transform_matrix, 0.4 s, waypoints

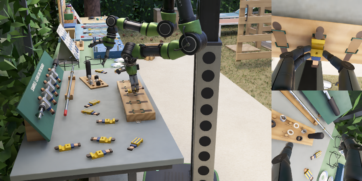R 541 -300 996, 70 -12 -71, 60 -45 66, 126, tips 0 -75 146, 12 74 147, -12 74 147. L 262 55 897, -12 -3 -99, 26 -97 0, 28, tips 0 23 145, 12 -22 146, -12 -22 146. Base. Camera 50 1741 1514, 11 -93 -35, -99 -11 -3
right matrix: 0.396 0.597 0.698 0.541 0.885 -0.451 -0.117 -0.300 0.245 0.664 -0.706 0.996; gripper: 0.126; thumb: 0.000 -0.075 0.146; index: 0.012 0.074 0.147; middle: -0.012 0.074 0.147
left matrix: 0.959 0.258 -0.120 0.262 0.256 -0.966 -0.031 0.055 -0.124 -0.001 -0.992 0.897; gripper: 0.028; thumb: 0.000 0.023 0.145; index: 0.012 -0.022 0.146; middle: -0.012 -0.022 0.146
base: 0.000 0.000 0.000

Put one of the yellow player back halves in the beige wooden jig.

right matrix: 0.396 0.597 0.698 0.541 0.885 -0.450 -0.117 -0.300 0.244 0.664 -0.707 0.996
left matrix: 0.955 0.274 -0.115 0.266 0.273 -0.962 -0.026 0.050 -0.118 -0.006 -0.993 0.890; gripper: 0.013; thumb: 0.000 0.016 0.143; index: 0.012 -0.017 0.145; middle: -0.012 -0.017 0.145
